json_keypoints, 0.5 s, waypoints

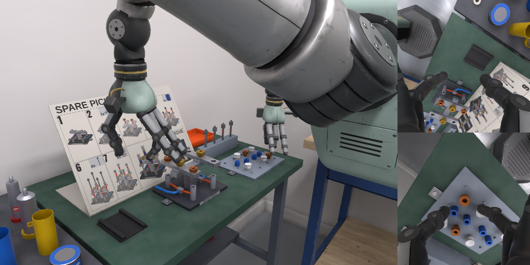R 431 -327 67, 1 0 -100, -72 69 -1, 42, tips 0 -31 145, 23 98 133, 0 29 147, -23 102 129. L 423 271 223, 1 1 -100, 90 44 1, 50, tips 0 35 145, 23 -99 133, 0 -33 147, -23 -96 135. Base. Camera -47 613 463, 62 -71 -33, -75 -66 2
{"right": {"points": [429.4, -327.3, 187.0, 452.9, -348.7, 67.2, 408.4, -306.0, 66.7], "thumb": [0.0, -30.7, 144.9], "index": [23.0, 98.1, 133.1], "middle": [0.0, 28.7, 146.6], "ring": [-23.0, 102.2, 129.3]}, "left": {"points": [421.5, 269.9, 343.2, 454.0, 285.8, 223.6, 391.5, 255.3, 222.8], "thumb": [0.0, 34.6, 144.8], "index": [23.0, -98.7, 132.6], "middle": [0.0, -32.7, 146.7], "ring": [-23.0, -95.6, 135.1]}, "base": [0.0, 0.0, 0.000]}

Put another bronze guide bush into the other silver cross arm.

{"right": {"points": [428.0, -326.1, 162.4, 444.9, -341.1, 42.6, 413.7, -311.1, 42.2], "thumb": [0.0, -20.4, 144.9], "index": [23.0, 102.9, 129.3], "middle": [0.0, 18.3, 146.6], "ring": [-23.0, 102.5, 129.1]}, "left": {"points": [421.5, 270.1, 343.1, 454.4, 286.1, 223.6, 391.1, 255.2, 222.7], "thumb": [0.0, 35.0, 144.9], "index": [23.0, -103.6, 127.9], "middle": [0.0, -33.2, 146.8], "ring": [-23.0, -99.6, 131.6]}, "base": [0.0, -0.1, 0.000]}
